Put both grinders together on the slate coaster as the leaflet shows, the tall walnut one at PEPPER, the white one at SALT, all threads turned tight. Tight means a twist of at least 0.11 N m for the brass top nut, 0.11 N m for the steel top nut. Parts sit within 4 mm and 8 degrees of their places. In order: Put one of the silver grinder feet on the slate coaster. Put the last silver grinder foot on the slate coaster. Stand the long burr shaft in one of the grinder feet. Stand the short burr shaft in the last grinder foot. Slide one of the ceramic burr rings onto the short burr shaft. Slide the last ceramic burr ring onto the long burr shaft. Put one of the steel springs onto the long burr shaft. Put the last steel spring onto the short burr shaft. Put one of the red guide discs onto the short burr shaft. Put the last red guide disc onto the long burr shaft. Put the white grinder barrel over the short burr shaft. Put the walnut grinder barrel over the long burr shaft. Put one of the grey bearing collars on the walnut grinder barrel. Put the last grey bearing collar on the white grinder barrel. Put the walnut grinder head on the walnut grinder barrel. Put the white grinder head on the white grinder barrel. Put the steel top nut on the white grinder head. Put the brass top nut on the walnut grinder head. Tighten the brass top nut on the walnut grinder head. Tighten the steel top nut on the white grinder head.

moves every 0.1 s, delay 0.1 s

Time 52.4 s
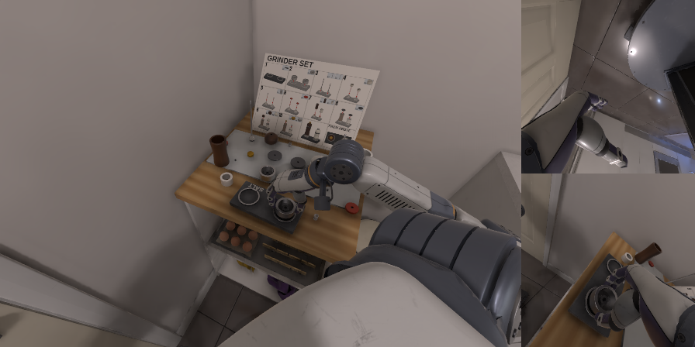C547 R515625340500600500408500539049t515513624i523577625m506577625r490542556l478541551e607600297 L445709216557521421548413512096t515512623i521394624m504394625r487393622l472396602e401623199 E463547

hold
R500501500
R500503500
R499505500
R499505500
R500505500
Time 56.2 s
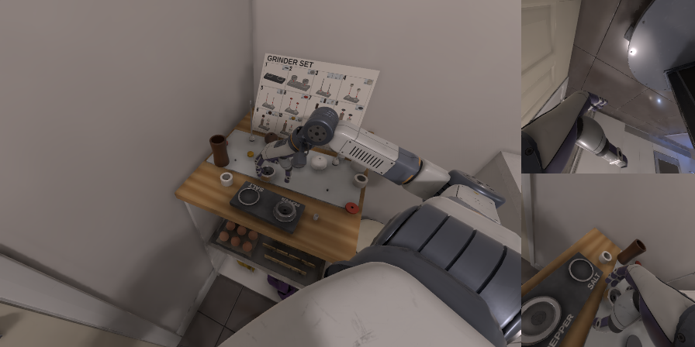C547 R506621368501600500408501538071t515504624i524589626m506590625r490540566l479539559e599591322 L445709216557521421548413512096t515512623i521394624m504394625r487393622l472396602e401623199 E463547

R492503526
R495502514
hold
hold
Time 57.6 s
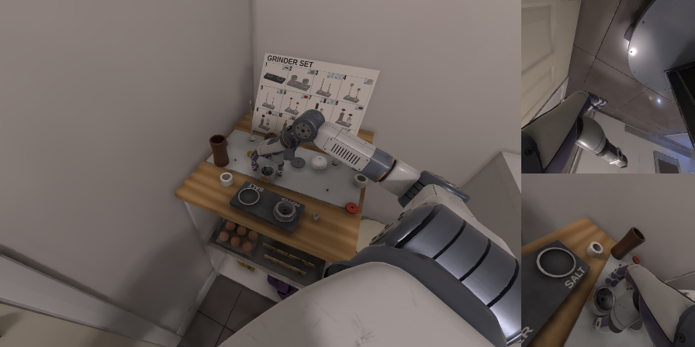C547 R503631380500600500408500538071t515504624i524589626m506590625r490540566l479539559e591596325 L445709216557521421548413512096t515512623i521394624m504394625r487393622l472396602e401623199 E463547

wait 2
Rt500505500i500496500m500495500
hold
Rt500505500i500496500m500495500
Rt500504500i500496500m500495500
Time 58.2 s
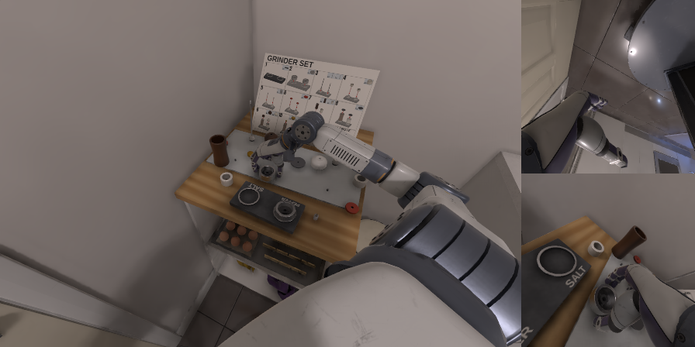C547 R503632380500600500408500538064t515507624i524586626m506586625r490540566l479539559e591597325 L445709216557521421548413512096t515512623i521394624m504394625r487393622l472396602e401623199 E463547

Rt500504500i500495500m500495500
Rt500504500i500495500m500495500
Rt500504500i500495500m500495500
Rt500504500i500495500m500495500
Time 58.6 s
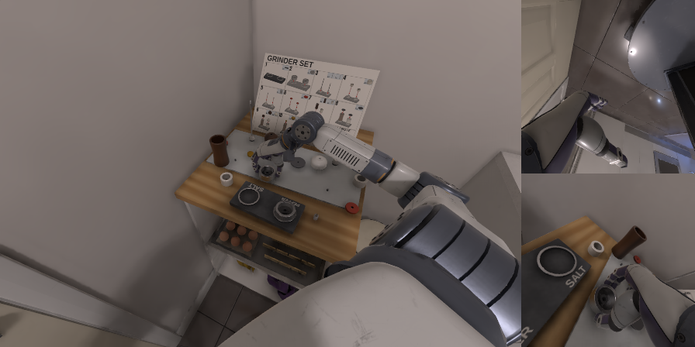C547 R503632380500600500408500538055t515511624i524582626m506581625r490540566l479539559e591597325 L445709216557521421548413512096t515512623i521394624m504394625r487393622l472396602e401623199 E463547

Rt500499500i500499500m501500500
Rt500507500i500498500m500498500r500500499
Rt501514498i500495499m500496499r500500497l500500498
Rt501519497i499492499m500493498
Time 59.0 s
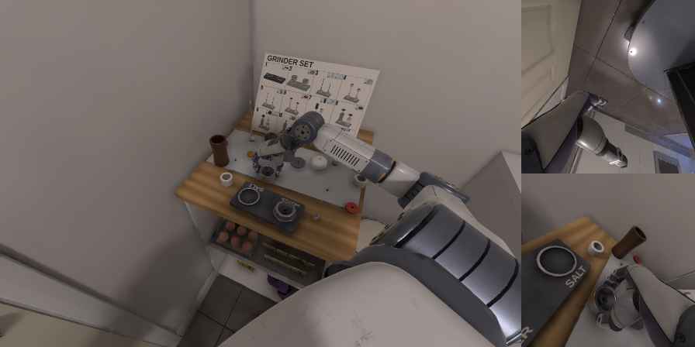C547 R503632380500600500408500539051t515513625i524579626m506579625r490540566l479539559e591597325 L445709216557521421548413512096t515512623i521394624m504394625r487393622l472396602e401623199 E463547

Rm500492498r500500497l501500497
Rt501517498i499489499m500490498r500500497
Rr500500497l501501498
Rr500500497l500500498
Rt502518497r500500497l500500498
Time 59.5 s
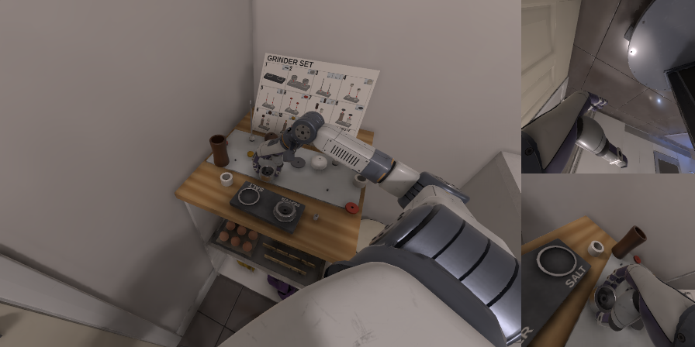C547 R503632380500600500408500538048t515514624i524578626m506577625r490540561l479539556e591597325 L445709216557521421548413512096t515512623i521394624m504394625r487393622l472396602e401623199 E463547

R499497499
R497486496t502519497m500492498r500501497l500501498
R494474490
R486475475
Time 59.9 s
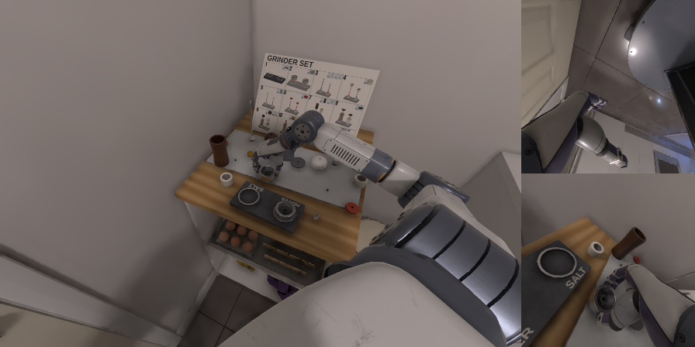C547 R502630379500600500408500539048t515514624i524578626m506577625r490540559l479540553e591596325 L445709216557521421548413512096t515512623i521394624m504394625r487393622l472396602e401623199 E463547

R477483460r499501499l500501499
R472492452
R473498453
R479505462r500502499l500501499
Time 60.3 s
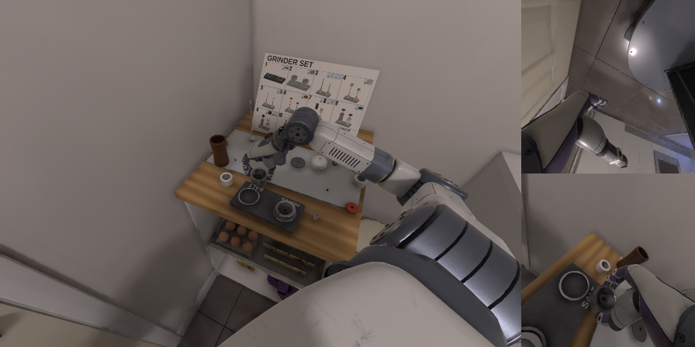C547 R496623368500600500408500539048t515514624i524578626m506577625r490541557l478541552e590596327 L445709216557521421548413512096t515512623i521394624m504394625r487393622l472396602e401623199 E463547

R486509475
R493508488
hold
hold
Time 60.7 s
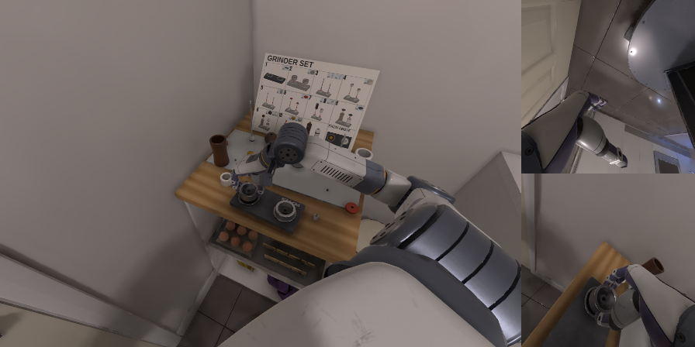C547 R488625354500600500408500539048t515514624i524578626m506577625r490543556l478542551e587601326 L445709216557521421548413512096t515512623i521394624m504394625r487393622l472396602e401623199 E463547

hold
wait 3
R500501500
R500503500
R500505500
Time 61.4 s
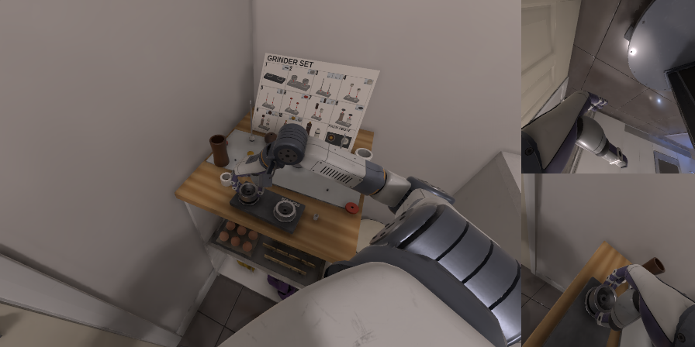C547 R488625354500600500408500539048t515514624i524578626m506577625r490543556l478542551e587601325 L445709216557521421548413512096t515512623i521394624m504394625r487393622l472396602e401623199 E463547

R500505500
R500505500
R500505500
R500505500
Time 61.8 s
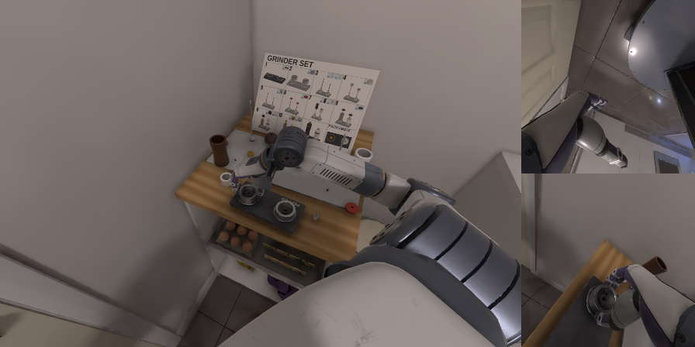C547 R488627355500600500408500539048t515514624i524578626m506577625r490543556l478542551e587601325 L445709216557521421548413512096t515512623i521394624m504394625r487393622l472396602e401623199 E463547

R500504500
R500503500
hold
hold
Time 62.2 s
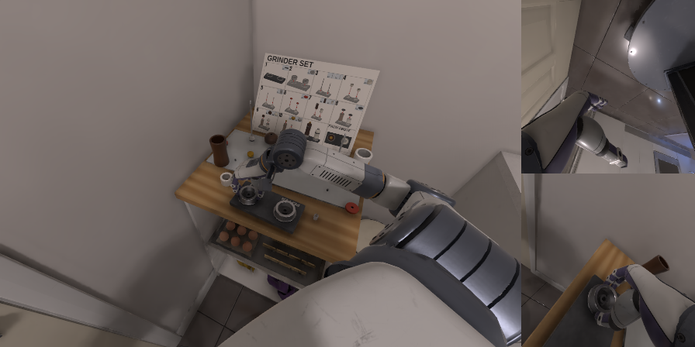C547 R488629355500600500408500539048t515514624i524578626m506577625r490543556l478542551e588602324 L445709216557521421548413512096t515512623i521394624m504394625r487393622l472396602e401623200 E463547

R500500500
hold
hold
hold
Rt503519497
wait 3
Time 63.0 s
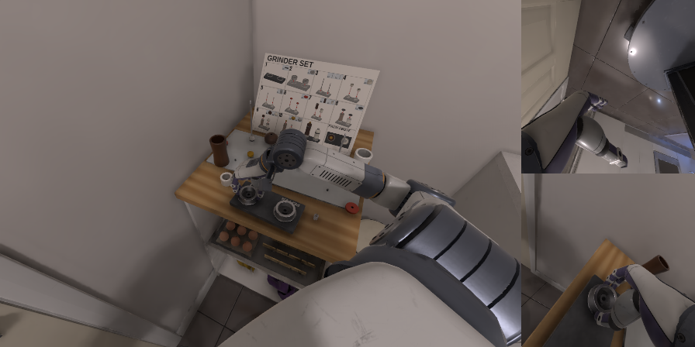C547 R488629355500600500408500539048t516514624i524578626m506577625r490543556l478542551e588602324 L445709216557521421548413512096t515512623i521394624m504394625r487393622l472396602e401623199 E463547

Rt501513498i499493499m500494499
Rt500504500i500498500m500498500
Rt500499500i500501500m500501500
Rt500497500i500504500m500504500
Rt500495500i500506500m500506500
Rt500490500i500511500m500513500r500499502l500500503
Rt499492500i500508500r500498506l501498505
Rt499496500m500506500r500499504l501497505
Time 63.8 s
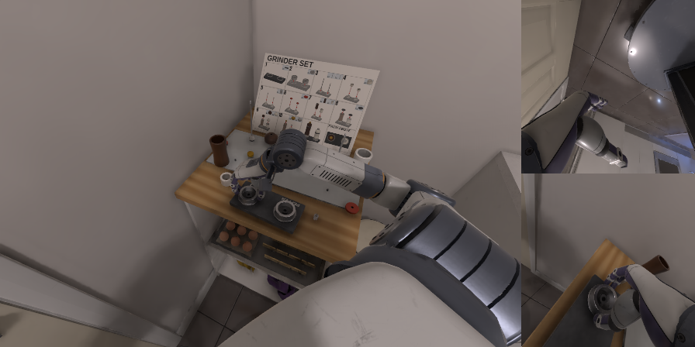C547 R488629355500600500408500539062t516508625i524585626m506584625r490543556l478542551e588602324 L445709216557521421548413512096t515512623i521394624m504394625r487393622l472396602e401623199 E463547

R500498500i499500500m500501500r500497504l501498504
R500491500m500499500r500498504l500500503
R500484500l500500502
R500482500l500500502
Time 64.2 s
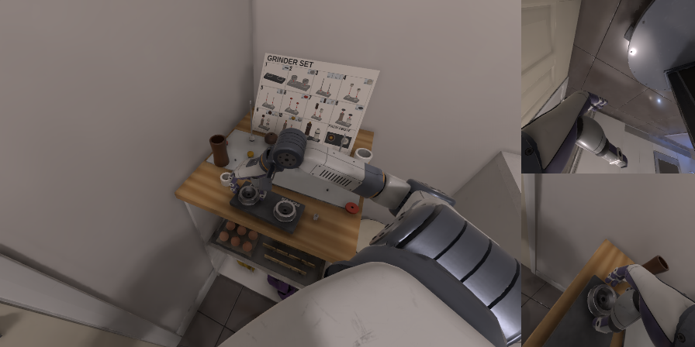C547 R488628354500600500408500539071t515504625i524589626m506590625r490539563l479539557e587601325 L445709216557521421548413512096t515512623i521394624m504394625r487393622l472396602e401623199 E463547

R500484500r500501501
R500490500r500501501
Rr500501501
hold
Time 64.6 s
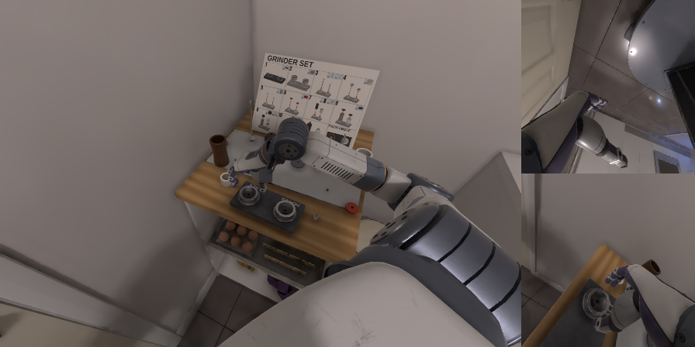C547 R488621354500600500408500539071t515504625i523589626m506590625r490540565l478539559e587599327 L445709216557521421548413512096t515512623i521394624m504394625r487393622l472396602e401623199 E463547

Rr500500501
hold
Ri500501500m500498500
Rt500496500i498506500m499486497
Rt500490500i495511500m499466481
Rt500486499i494511499m500460462
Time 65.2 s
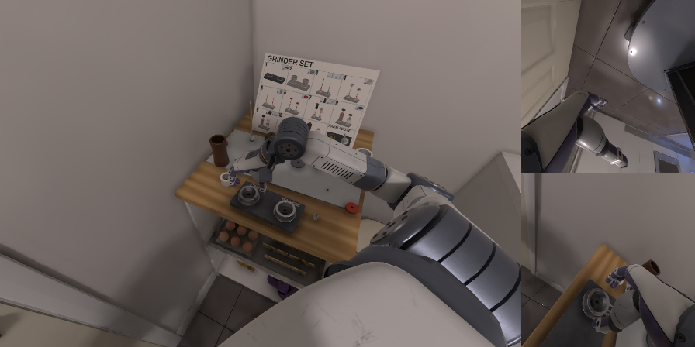C547 R488621354500600500408500539070t515502625i522593626m506581623r490540566l478539559e587599327 L445709216557521421548413512096t515512623i521394624m504394625r487393622l472396602e401623199 E463547

Rt500488498i494510497m501471460
Ri496506498m501487473
hold
Rm500498493
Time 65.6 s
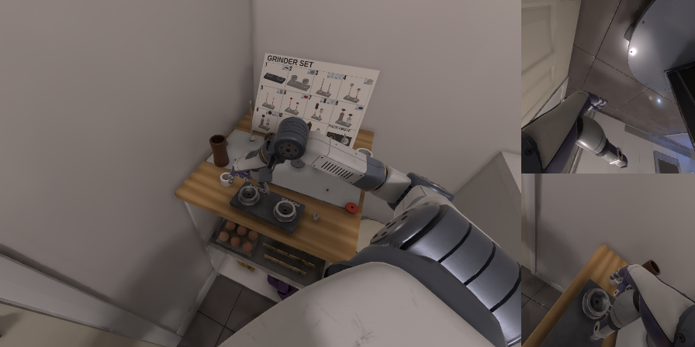C547 R488621354500600500408500539072t515488623i515606624m506544580r490540566l478539559e587599327 L445709216557521421548413512096t515512623i521394624m504394625r487393622l472396602e401623199 E463547

Rt500502501i500498501m500500495
R500496509t500516501i500488502
R500490523
R500484537i500487499
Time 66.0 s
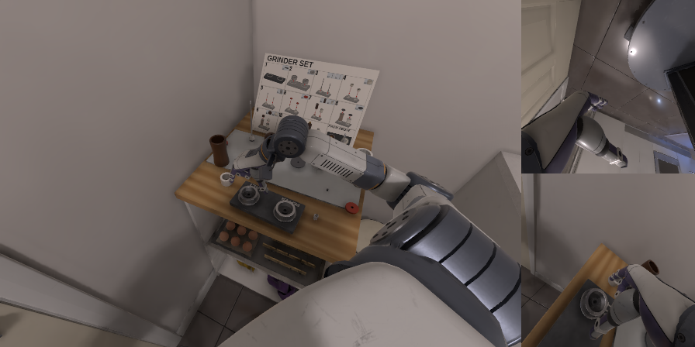C547 R488620357500600500408500539061t514494624i515598625m506543575r490540566l478539559e586599328 L445709216557521421548413512096t515512623i521394624m504394625r487393622l472396602e401623200 E463547

R500480545i500489491
R500478549i500488485
R500477550t500499497i501489484
R500477550500500500500t501505494i501490491
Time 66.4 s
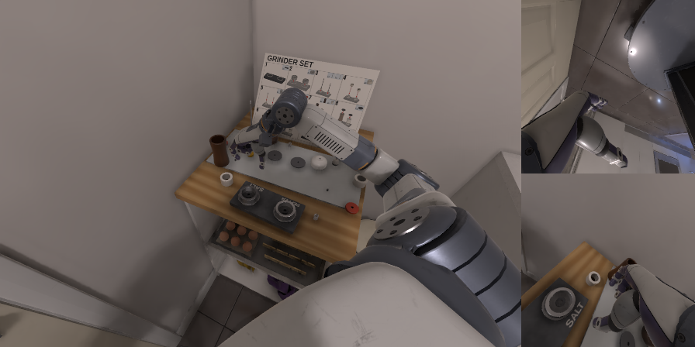C547 R488613372500600500408500538044t515505625i515583617m506543575r490540566l478539559e581596334 L445709216557521421548413512096t515512623i521394624m504394625r487393622l472396602e401623199 E463547

R500478550t501511486i501489497
R500478550t500511484i501489500
R500477551t500509488
R500477550t501508494i501494499
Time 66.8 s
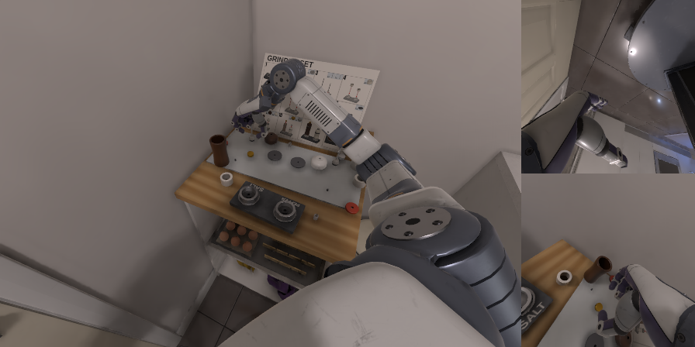C547 R488603395500600499408500538025t516516610i517568608m506543575r490540566l478539559e570592343 L445709216557521421548413512096t515512623i521394624m504394625r487393622l472396602e401623199 E463547

R500477550t502510498
R500477550t501511499
R500478550i500498500
R500480544t499498500i500498500
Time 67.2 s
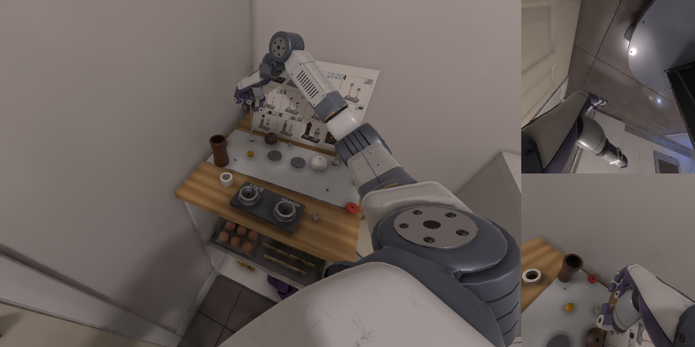C547 R488593416500600499408500538011t517527606i518564607m506543574r490540566l478539559e557583351 L445709216557521421548413512096t515512623i521394624m504394625r487393622l472396602e401623199 E463547

R500484535t500499499i501494498m500500498r500501498l501500499
R500490523t501501500i500499500m500501500r500501500l501500500
R500496510i500501500
Rt500500501i499502501m500500501r500500501
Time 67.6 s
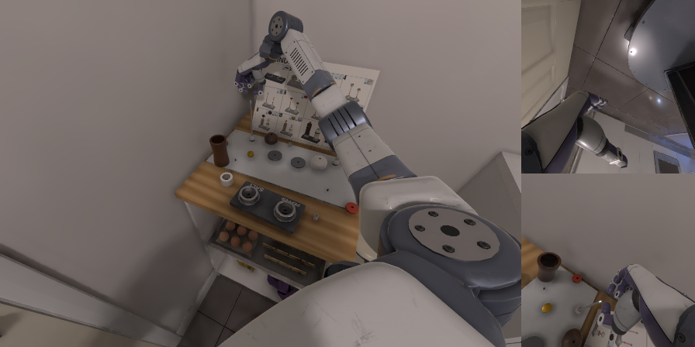C547 R488588429500600499408500538009t517529606i518561607m506543573r490541565l479539559e545572356 L445709216557521421548413512096t515512623i521394624m504394625r487393622l472396602e401623199 E463547

Rt500502500i500501500
hold
Rt500502500
hold
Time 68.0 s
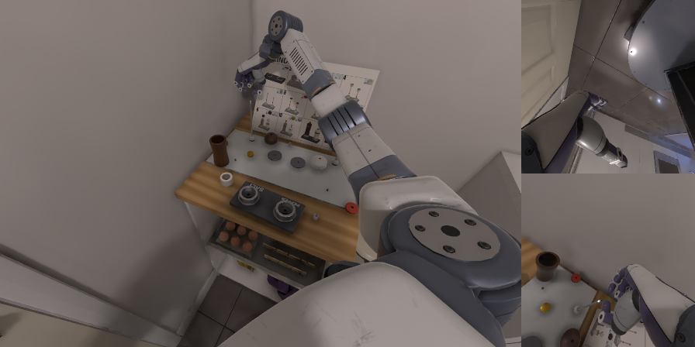C547 R488588429500600500408500538007t518531606i518563607m506543574r490541566l479539559e545572356 L445709216557521421548413512096t515512623i521394624m504394625r487393622l472396602e401623199 E463547

hold
R500509502
R500518504
R500524504
R500523502
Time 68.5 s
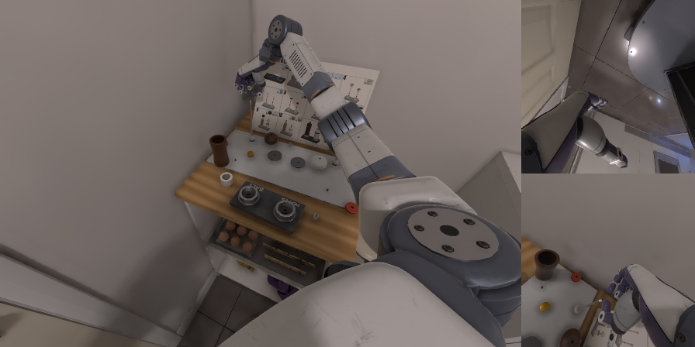C547 R488591429500600500408500539007t518531607i518563607m506543574r490541566l479539559e545573356 L445709216557521421548413512096t515512623i521394624m504394625r487393622l472396602e401623200 E463547

R500522500
R500518500
R500512500
hold
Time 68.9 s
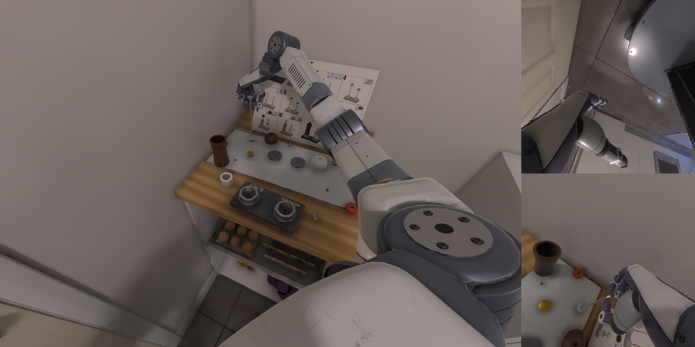C547 R488599430500600500408500538007t518531607i518563607m506543574r490541566l479539559e545577354 L445709216557521421548413512096t515512623i521394624m504394625r487393622l472396602e401623199 E463547

hold
hold
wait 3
Rt500504500i500496501
hold
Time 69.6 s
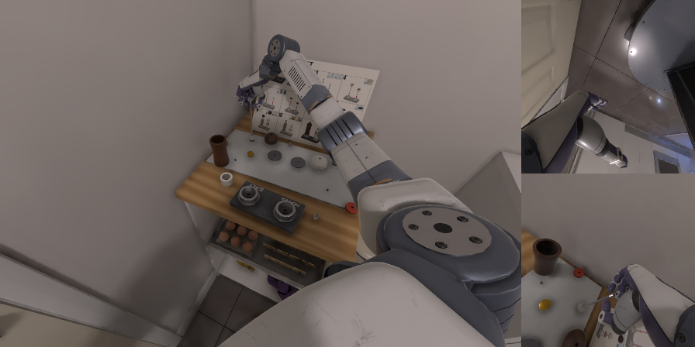C547 R488601430500600500408500539007t518531607i518563607m506543574r490541566l479539559e546578354 L445709216557521421548413512096t515512623i521394624m504394625r487393622l472396602e401623199 E463547

Rt500504500i500495500
Ri501494500
Rt500502500i501494500
Rt500497500i501495500
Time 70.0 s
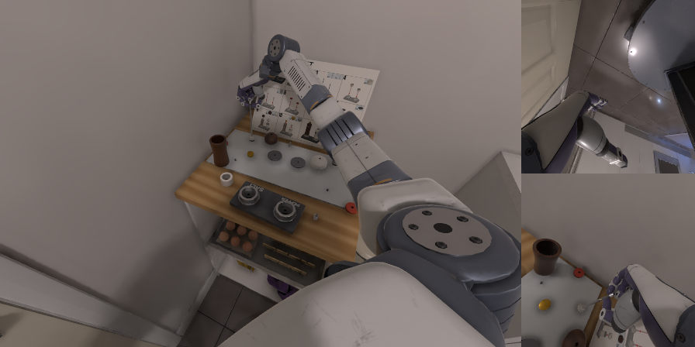C547 R488601430500600500408500539000t518535607i519556608m506543574r490541566l479539559e546578354 L445709216557521421548413512096t515512623i521394624m504394625r487393622l472396602e401623199 E463547

Rt500498499i500499499
Rt500502498i500498498m500500498r500500498l500500499
Rt500504498i500497498m500500497r500500497l500500497
Rm500500497
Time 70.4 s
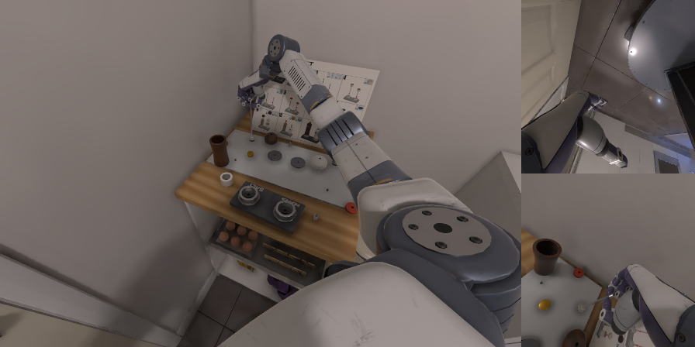C547 R488601430500600500408500539000t518535606i519554607m506543573r490540565l479539559e546578354 L445709216557521421548413512096t515512623i521394624m504394625r487393622l472396602e401623199 E463547

Rt500503499m500500497r500500497
Ri500497499m500500497r500500497l500500498
Rm500500497l500500498
R500497500i501497499m500500497r500500497l500501498
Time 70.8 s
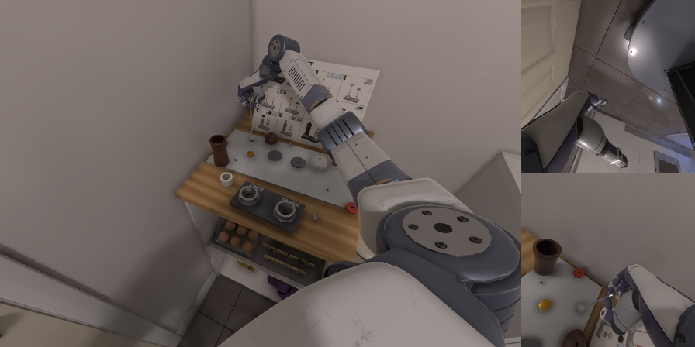C547 R488601430500600500408500539000t517536606i519553608m506543569r490540561l479540555e546578354 L445709216557521421548413512096t515512623i521394624m504394625r487393622l472396602e401623199 E463547

R500485500t501503499m500500497r500501498l500501498
R500473499
R501476496500498500500
R502486492500497500500t500504499i500496498m500501499r499501499
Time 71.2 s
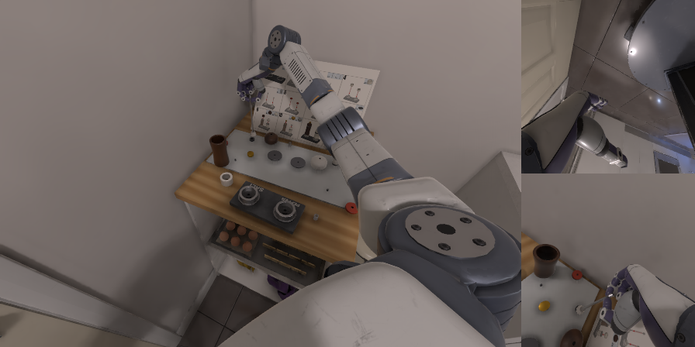C547 R488594430500600500408500538000t518536606i520553608m506543566r490541559l478541553e545575355 L445709216557521421548413512096t515512623i521394624m504394625r487393622l472396602e401623199 E463547

R504494488500496500500
R505496483500496500500
R507496475499493500500
R509495466499491500500
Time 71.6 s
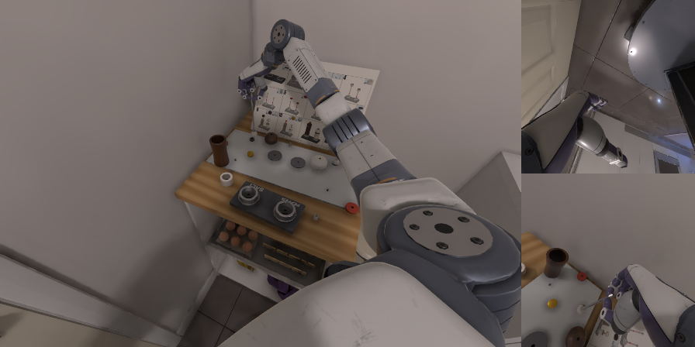C547 R490591424500600500406500533000t517536606i519553608m506544565r490542558l478541553e548576354 L445709216557521421548413512096t515512623i521394624m504394625r487393622l472396602e401623199 E463547

R510495459500489500500
R512496455500487500500
R513496451499486500500
R514496448499485500500
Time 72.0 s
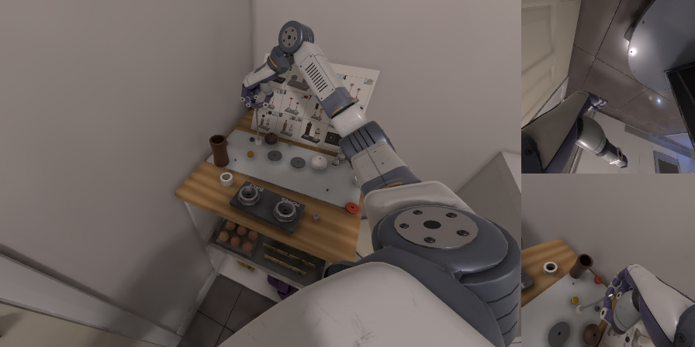C547 R494590407500600501402500517000t517536606i519553608m506544565r490542558l478541553e559582351 L445709216557521421548413512096t515512623i521394624m504394625r487393622l472396602e401623199 E463547

R514496446499485500500
R515495445499484500500
R515495444499484500500
R515496444499484500500
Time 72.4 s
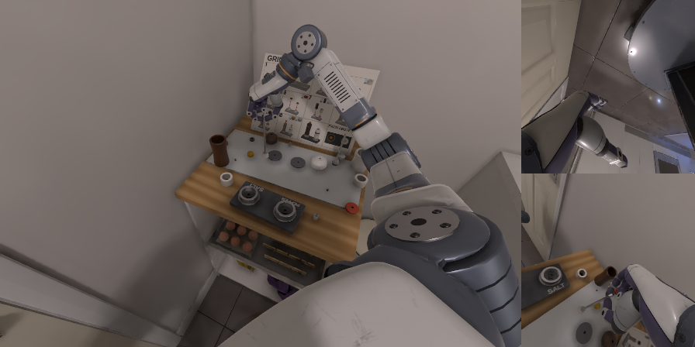C547 R500588386500600501400500496000t517536606i519553608m506544565r490542558l478541553e571586345 L445709216557521421548413512096t515512623i521394624m504394625r487393622l472396602e401623199 E463547

R514497444498485500500
R514498445498485500500
R514499448499485500500
R513500452499486500500
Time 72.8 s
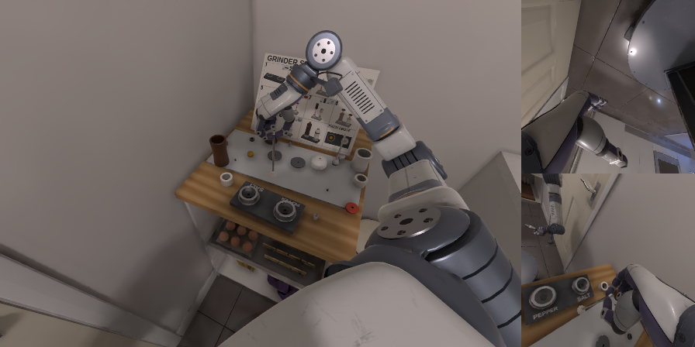C547 R506587363500600501403500475000t517536606i519553608m506544565r490542558l478541553e582587339 L445709216557521421548413512096t515512623i521394624m504394625r487393622l472396602e401623199 E463547

R511500457499488500500
R510500462499489500500e519494488
R508500469499491500500e521487489
R506500477499494500500e515490492
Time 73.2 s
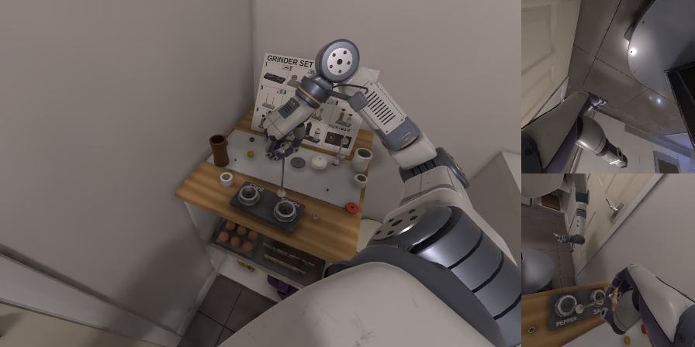C547 R510587346500600501409501459000t517536606i519553608m506544565r490542558l478541553e590586333 L445709216557521421548413512096t515512623i521394624m504394625r487393622l472396602e401623199 E463547

R504500484499496500500
R503502489499497500500
R502511494499498500500
R501520498
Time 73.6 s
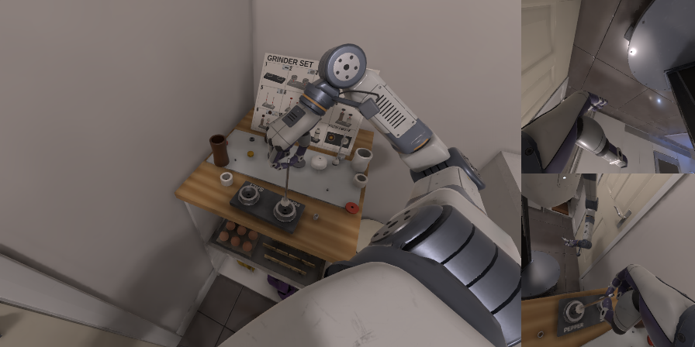C547 R512588340500600500411500454000t517536606i519553608m506544565r490542558l478541553e594584331 L445709216557521421548413512096t515512623i521394624m504394625r487393622l472396602e401623199 E463547

R500517499
R500507500
hold
hold
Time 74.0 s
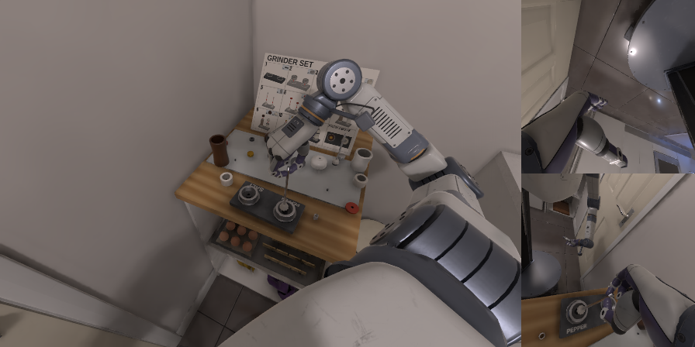C547 R512593340500600500411500454000t517536606i519553608m506544565r490542558l478541553e594588328 L445709216557521421548413512096t515512623i521394624m504394625r487393622l472396602e401623199 E463547

hold
hold
hold
hold
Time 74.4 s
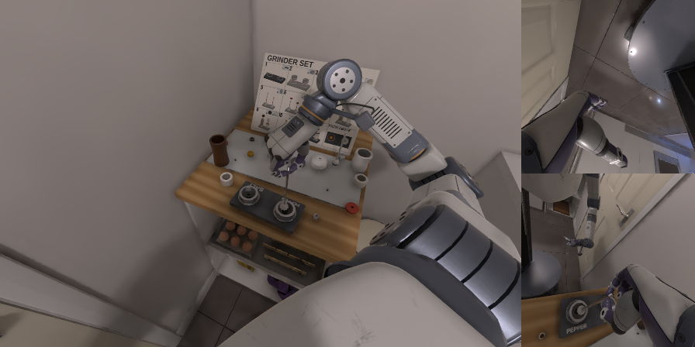C547 R512593340500600500411500454000t517536606i519553608m506544565r490542558l478541553e594588328 L445709216557521421548413512096t515512623i521394624m504394625r487393622l472396602e401623199 E463547

hold
hold
hold
hold
